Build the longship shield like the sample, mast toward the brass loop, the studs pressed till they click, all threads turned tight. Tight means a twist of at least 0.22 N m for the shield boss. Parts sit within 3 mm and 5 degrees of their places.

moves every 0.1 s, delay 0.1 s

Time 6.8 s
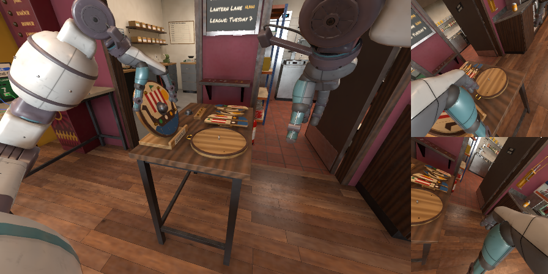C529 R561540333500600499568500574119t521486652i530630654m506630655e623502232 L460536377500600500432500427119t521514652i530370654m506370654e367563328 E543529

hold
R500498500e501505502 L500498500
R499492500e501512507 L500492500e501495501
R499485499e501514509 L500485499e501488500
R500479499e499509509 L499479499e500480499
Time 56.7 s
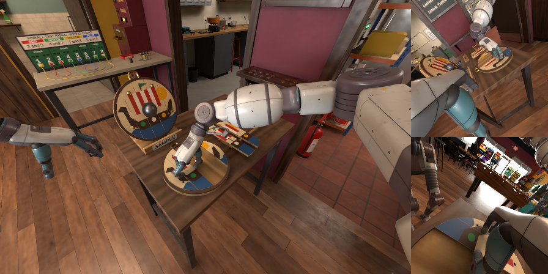C541 R484632345496600496429494430031t524523636i524592637m509555579e604543339 L393599331500600500423500436119t521514652i530370654m506370654e347505215 E477541

R500479500i500501501m500499506e503487499
R507472507i499501501m500498509e507485497
R520475518500500499500t499499499m500499509
R531482530m500500507
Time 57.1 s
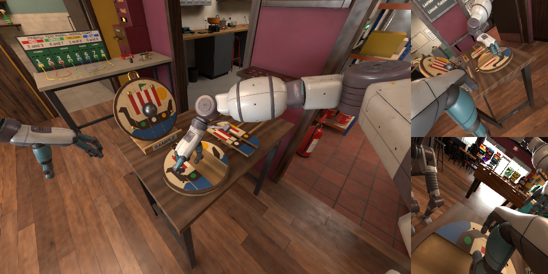C541 R488623348496600496429494430031t524523637i524594638m509553588e607538338 L393600331500600501423501436119t521514652i530370654m506370654e348505215 E477541

R538492536500500499500i500501500m500501505e519498491
R541498539501500499500e518498491
R542500540e515498492
R541500539501500499500e511500494
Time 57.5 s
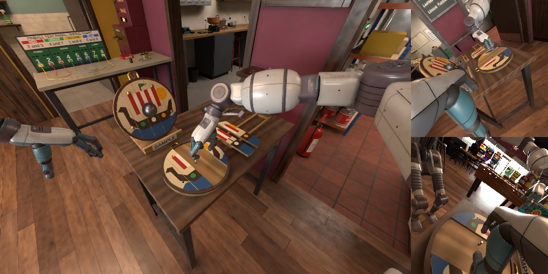C541 R504620363496600497429495430032t524522636i524595638m509554592e615537334 L393600331500600500423500436119t521514652i530370654m506370654e347505215 E477541

R541501539501500498500e509501495
R541501539e506502497
R542500540501500498500e504501498
R542500540e502501499
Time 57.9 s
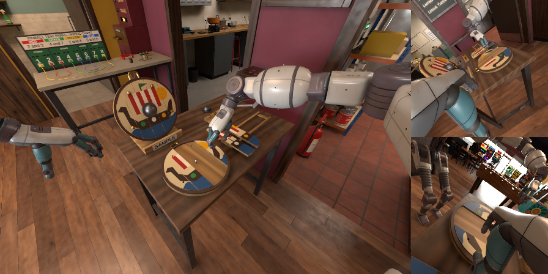C541 R519620378497600497429496430032t523522636i524595638m509554593e618538333 L393600331500600500423500436119t521514652i530370654m506370654e347505215 E477541

R541500539e500501500
R541501539501499498500e496501502
R541500539e493500504
R539503538501500498500e490502506
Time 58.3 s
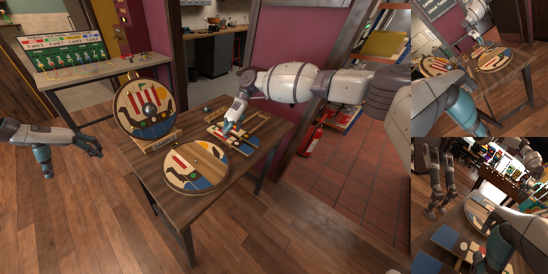C541 R538620396498600498429497429032t523522636i524595638m509554593e617539333 L393599331500600501423500436119t521514652i530370654m506370654e347505215 E477541

R537508536501500498500e488505506
R528513528
R514519515
R504519504
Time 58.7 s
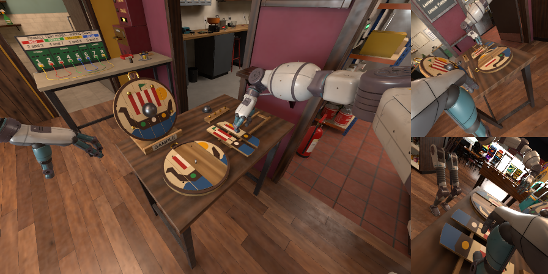C541 R550625407499600498429498429033t523522636i524595638m509554593e612542335 L393600331500600500423500436119t521514652i530370654m506370654e347505215 E477541

R500510500
hold
R499500500
hold
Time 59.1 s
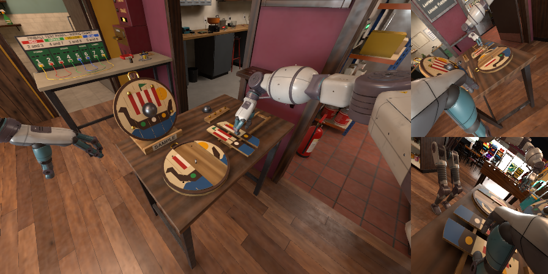C541 R550628407500600499429499429033t523522636i524595638m509554593e612543336 L393600331500600501423500436119t521514652i530370654m506370654e347505215 E477541

R499503501
R499506502
R500509501
R500510500
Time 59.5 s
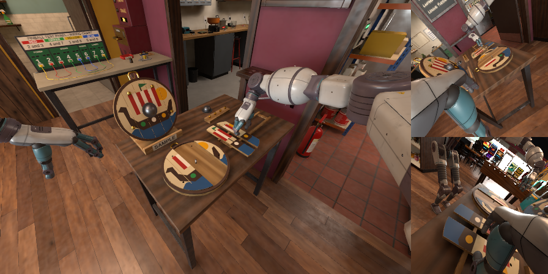C541 R550630408500600499429499429033t523522636i524595638m509554593e611544336 L393600331500600500423500436119t521514652i530370654m506370654e347505215 E477541

R500509500
R500507500
R500504500
R500502500
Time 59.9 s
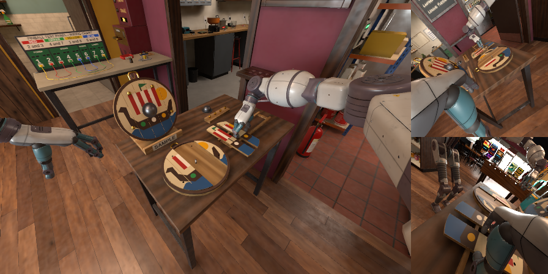C541 R550633408500600499429499429033t523522636i524595638m509554593e611546336 L393600331500600500423500436119t521514652i530370654m506370654e347505215 E477541

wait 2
Rt501504497i501497496
Rt501505497i501495497
hold
Rt500499501i500499500
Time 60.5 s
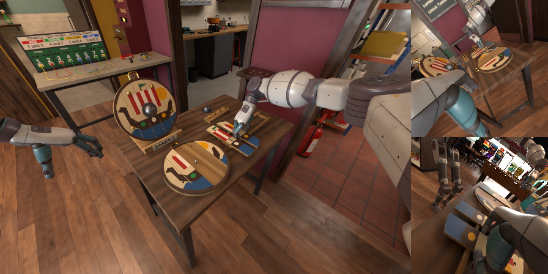C541 R549633408500600499429499429029t524525634i524593636m509554593e611546336 L393600331500600500423500436119t521514652i530370654m506370654e347505215 E477541

Rt500504500i501494498m500500498
Rt500511499i502488497m500499496
Rt500516497i502485495
Rm500500496
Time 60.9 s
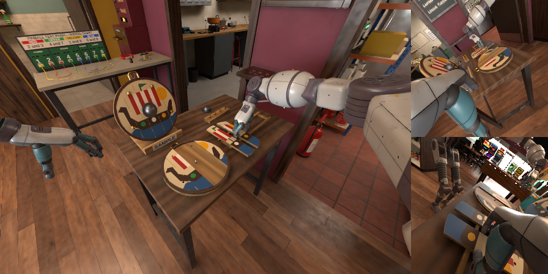C541 R549633408500600499429499429028t524524635i525592636m509554589e611546336 L393600331500600500423500436119t521514652i530370654m506370654e347505215 E477541

Rm500500496
Rt501516495m500500496
Rm500500496
R500500500m500500496
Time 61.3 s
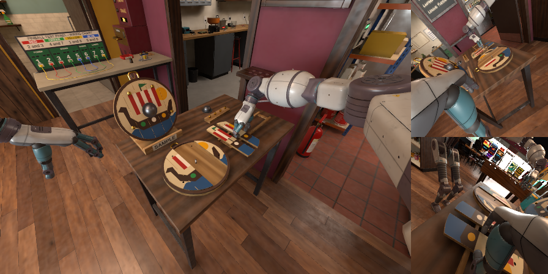C541 R550633408500600499429499429028t524524636i524592636m509554585e611546336 L393600331500600500423500436119t521514652i530370654m506370654e347505215 E477541

R500499500500500500500
R500497500m500500496
R500490500e502491499
R500479500
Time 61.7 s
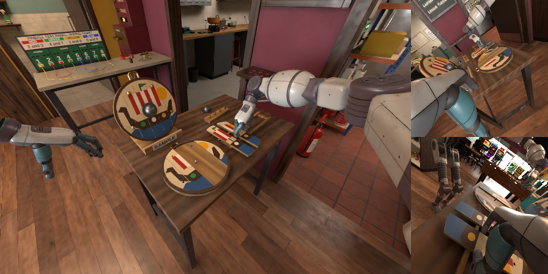C541 R550631408500600499429499429029t524524635i524592636m509554580e611545336 L393600331500600500423500436119t521514652i530370654m506370654e347505215 E477541

R493471495m500502499
R483471484
R472479473e513487493
R465489466501500499500e512489493
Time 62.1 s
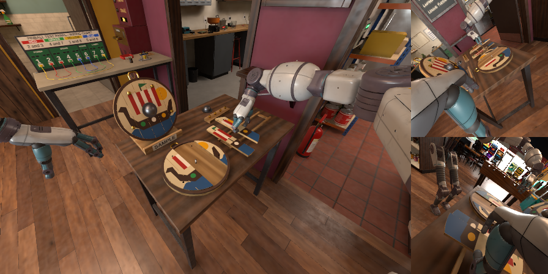C541 R544621402500600500429500430029t524524635i524592636m509556579e615539334 L393600331500600500423500436119t521514652i530370654m506370654e347505215 E477541

R460497463e508493495
R459500462e505497497
R459501461e502499499
R459500461500501500500e500498500
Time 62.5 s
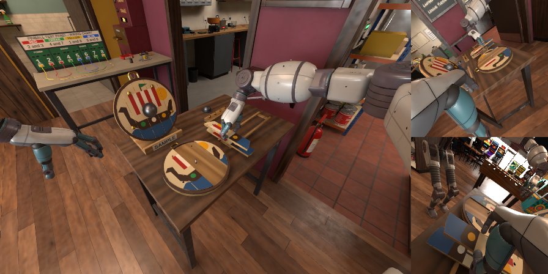C541 R527620386502600501429502429029t524524635i524592636m509556579e618537333 L393600331500600500423500436119t521514652i530370654m506370654e347505215 E477541

R459499461e498497501
R459500461e493498504
R461503463e493499504
R463506467500500501500e491501505
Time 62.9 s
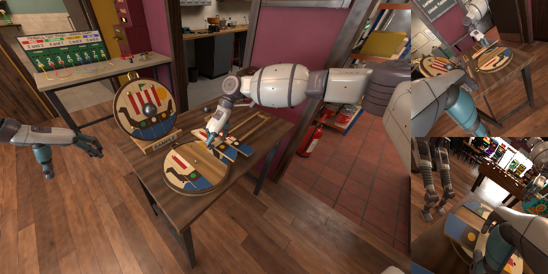C541 R511620371503600501429503430029t524524635i524592636m509556579e615536334 L393600331500600501423500436119t521514652i530370654m506370654e347505215 E477541

R473512475e491504505
R485516487e494506503
R496516496e498506501
hold
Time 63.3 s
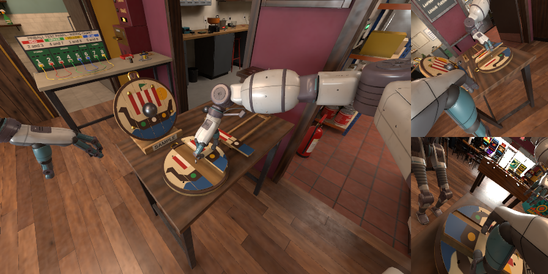C541 R503626364502600501428503430029t524524635i524592636m509556579e612538336 L393600331500600501423500436119t521514652i530370654m506370654e348505215 E477541

hold
R500499500
hold
R500503500501500499500
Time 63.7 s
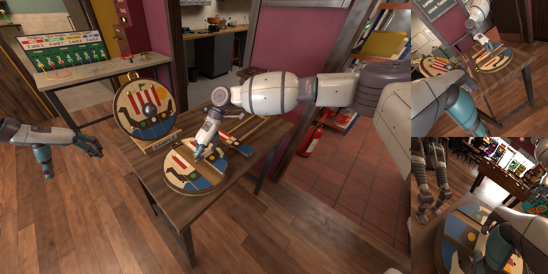C541 R503626364502600501428502430029t524524635i524592636m509556579e612538336 L393600331500600500423500436119t521514652i530370654m506370654e347505215 E477541

R501508501503500498500
R501511501504500498500
R501510500
R500507500
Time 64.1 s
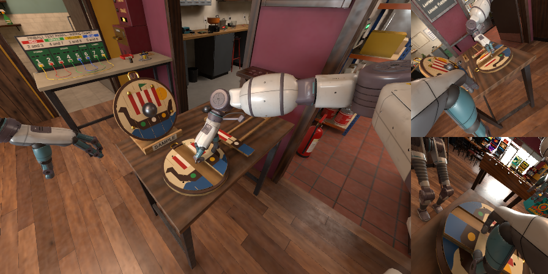C541 R504630364504600505429506430029t524524635i524592636m509556579e612538336 L393600331500600500423500436119t521514652i530370654m506370654e347505215 E477541

R500506500
R500505501
R501503501
hold
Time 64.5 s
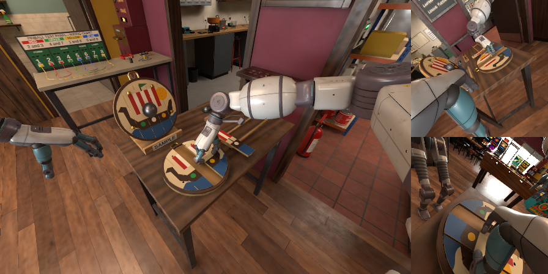C541 R504632364504600505429507430029t524524635i524592636m509556579e611539336 L393600331500600500423500436119t521514652i530370654m506370654e347505215 E477541

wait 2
R500500500t500508498i501492498
Rt500499500i500499500
R500499500t500499501i500501501
R500498500t500499502i500501502
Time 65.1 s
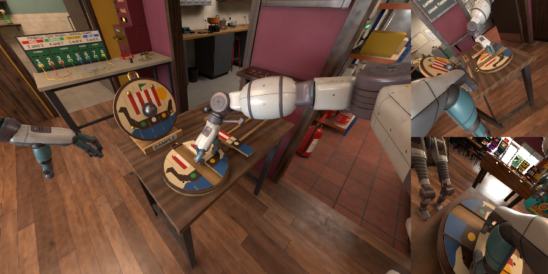C541 R504632364504600505429507430030t524524635i524592636m509556579e612539336 L393600331500600500423500436119t521514652i530370654m506370654e347505215 E477541

R501490500m500500501
R501479500t500499500i500501501m500499506e502489499
R507472507499500500500m500498509
R517474519i499501500m500498509
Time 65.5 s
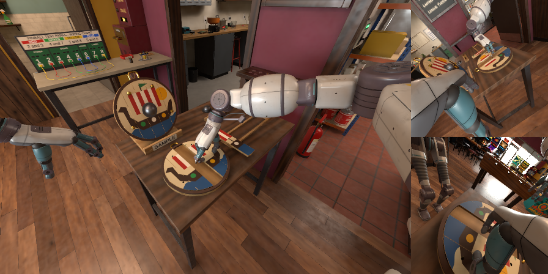C541 R504626364504600505429506430031t524523637i524593638m509555582e613536335 L393600331500600500423500436119t521514652i530370654m506370654e347505215 E477541

R529483532498500501500m500500507
R536493539m500500505e506501497
R539500542498499501500e502502499
R539501542498499501500e500503500
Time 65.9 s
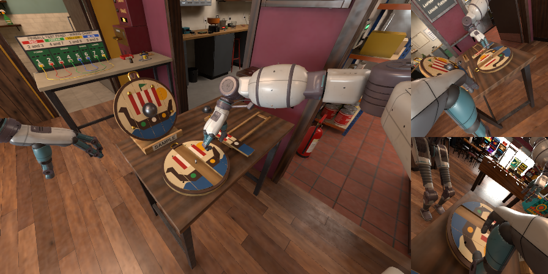C541 R516621377503600503429504430031t524522636i524594638m509554591e616536334 L393600331500600501423500436119t521514652i530370654m506370654e347505215 E477541

R537503540498500501500e498505501
R534508537498500501500e495509503
R526513528m500501501e493509504
R514520515e493509504
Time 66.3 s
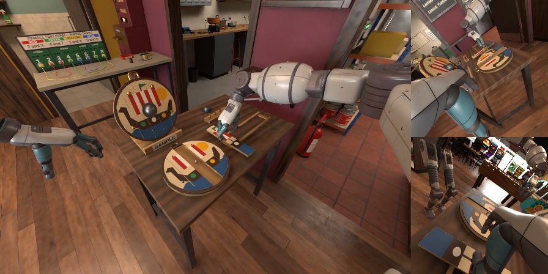C541 R531622393499600499429499430031t524522636i524594638m509554592e615539334 L393599331500600501423500436119t521514652i530370654m506370654e347505215 E477541

R503517505e495504502
R500511500
hold
R500500499500500500500
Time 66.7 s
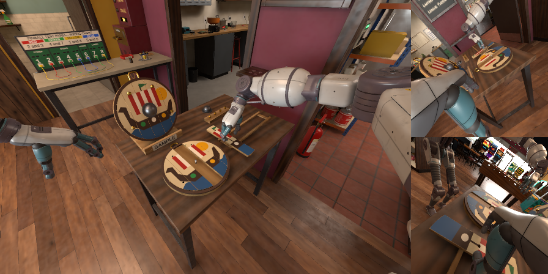C541 R533628396500600499429500429032t524522636i524594638m509555593e613541335 L393600331500600501423500436119t521514652i530370654m506370654e347505215 E477541

hold
hold
R501505500
R501509500
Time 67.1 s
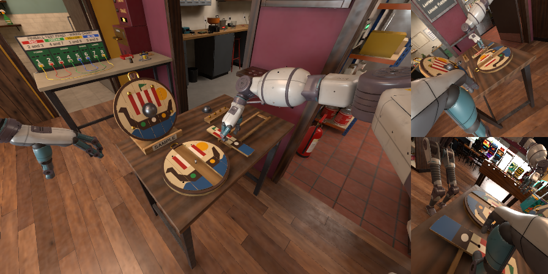C541 R533628396500600499429499429032t524522636i524594638m509555593e613541335 L393600331500600500423500436119t521514652i530370654m506370654e347505215 E477541

R501511499
R500510500
R500508500
R500505500
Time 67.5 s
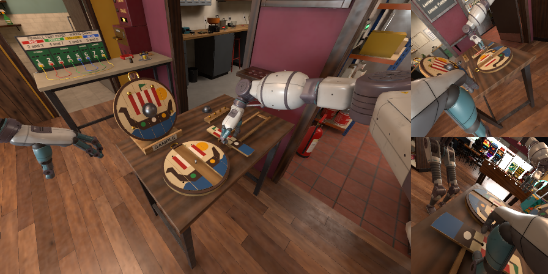C541 R533633395500600499429499429032t524522636i524594638m509555593e613544335 L393600331500600500423500436119t521514652i530370654m506370654e347505215 E477541

R500502500
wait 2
Rt500503497i501497497
Rt500505497i501495497
hold
Rt499499501i500501500
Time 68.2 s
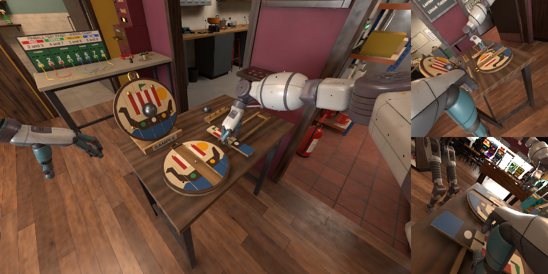C541 R533633395500600499429499429029t524524634i524592636m509555593e613544335 L393600331500600500423500436119t521514652i530370654m506370654e347505215 E477541

R500500500t500505500i501494499m500500498
Rt501511499i502489497m500499496
Rt501516496i502485495
Ri502485495m500500496
